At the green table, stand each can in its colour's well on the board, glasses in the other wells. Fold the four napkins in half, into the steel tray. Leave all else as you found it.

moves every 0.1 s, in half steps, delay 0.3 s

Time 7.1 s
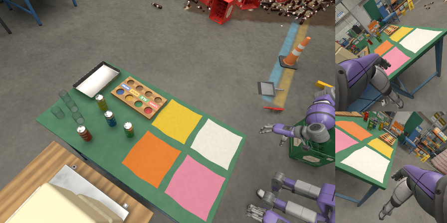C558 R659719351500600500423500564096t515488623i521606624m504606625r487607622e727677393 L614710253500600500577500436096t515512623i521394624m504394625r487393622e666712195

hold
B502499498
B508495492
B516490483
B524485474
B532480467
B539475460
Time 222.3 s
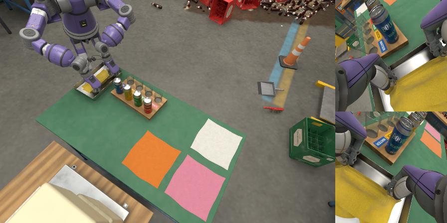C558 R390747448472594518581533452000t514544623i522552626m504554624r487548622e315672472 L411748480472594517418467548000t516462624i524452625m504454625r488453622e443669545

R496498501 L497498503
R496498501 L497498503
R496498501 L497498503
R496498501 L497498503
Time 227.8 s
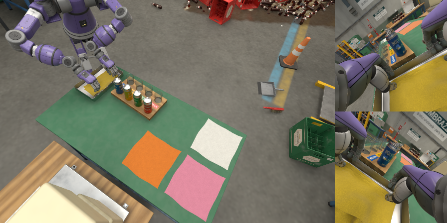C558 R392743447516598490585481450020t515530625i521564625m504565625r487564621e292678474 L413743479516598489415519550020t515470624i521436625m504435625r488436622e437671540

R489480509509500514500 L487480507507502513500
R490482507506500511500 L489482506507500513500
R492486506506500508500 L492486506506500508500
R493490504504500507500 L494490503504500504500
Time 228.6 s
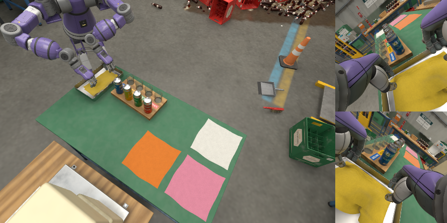C558 R387736450501600500586499449020t515530625i521564625m504565625r487564621e293667473 L408735482501600499414502551020t515470624i521436625m504435625r488436622e441666543

hold
R496506501 L496508501
R493514504 L493514504e496502496
R487526507500502500500 L489524506500502500500e496508496
R483534509 L487532507e496516496
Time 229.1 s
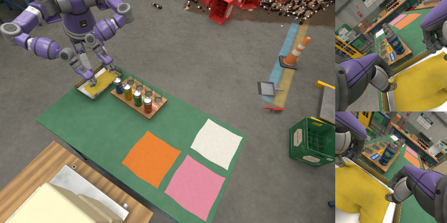C558 R387735450501600500586499449020t515530625i521564625m504565625r487564621e293667473 L408735482501600499414501551020t515470624i521436625m504435625r488436622e441666543

R484540510500502500500 L487540510500502500500e493522496
R487540510500502500500 L487540507e493522496
R490540507 L490540504500502500500
R490542504 L493542504500502500500
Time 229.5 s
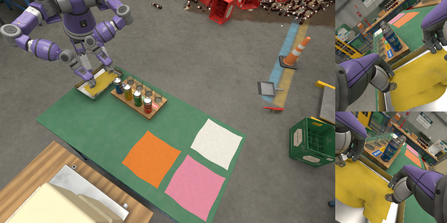C558 R384741452501600500585499448020t515530625i521564625m504565625r487564621e291669473 L406742484501600499414501552020t515470624i521436625m504435625r488436622e440669542

R494530503500502500500 L497530503
R497518503 L499518501
L500508500
R500502500
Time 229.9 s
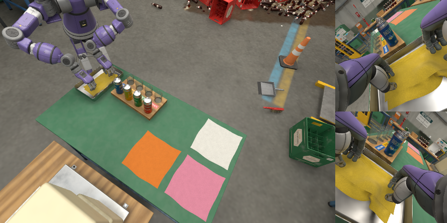C558 R381750453501600500585499447020t515530625i521564625m504565625r487564621e291673474 L404750485501600499415501553020t515470624i521436625m504435625r488436622e438674541

hold
hold
hold
hold
R500502500
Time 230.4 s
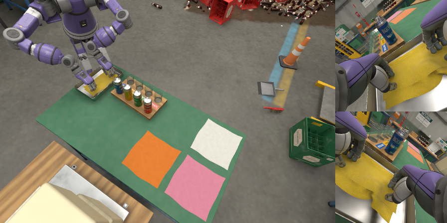C558 R381751454501600500585499447020t515530625i521564625m504565625r487564621e291675474 L404752485501600499415501553020t515470624i521436625m504435625r488436622e438676541

L500502500
R500502500
hold
R500502500 L500502500
hold
L500502500
R499502501 L497502500
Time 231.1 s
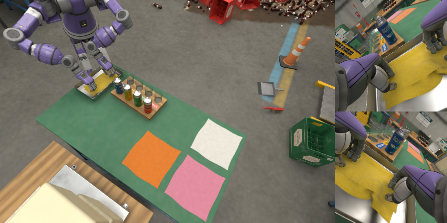C558 R381752454501600500585499447020t515530625i521564625m504565625r487564621e291675474 L404752485501600499415501553020t515470624i521436625m504435625r488436622e438676541

R496502501 L496502501
R494502503 L494502503
R494502503 L493502504
R494502503 L493502504
